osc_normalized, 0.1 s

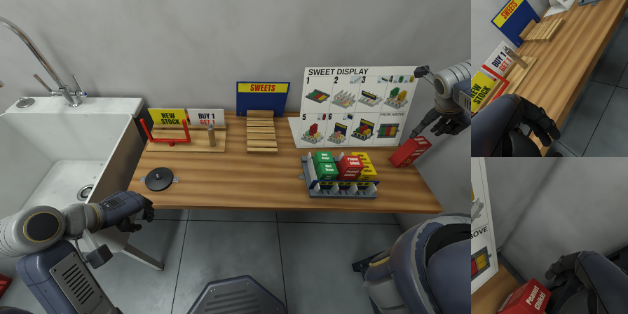R 457 -687 169, 0 0 -100, 6 -100 0, 71, tips 15 4 124, 24 90 126, 6 90 126, -10 40 66, -21 39 60. L 332 199 102, 0 0 -100, -77 64 0, 14, tips 15 -32 124, 24 -61 126, 7 -60 125, -10 -40 66, -22 -40 59. Base. Camera 107 -14 615, 61 -10 -78, -16 -99 0

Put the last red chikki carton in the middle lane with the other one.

[0.008, -0.035, -0.026, -0.001, -0.003, -0.050, -0.50, 0.000, 0.000, 0.000, 0.000, 0.000, 0.000, 0.000, 0.000, 0.000, 0.000, 0.000, 0.000, 0.000, 0.000, 0.000, 0.000, 0.000, 0.000, 0.000, 0.000, 0.000, 0.72, 0.000, 0.000, 0.000, 0.000, 0.000, 0.000, 0.000, 0.000, 0.000, 0.000, 0.000, 0.000, 0.000, 0.000, 0.000, 0.000, 0.000, 0.000]
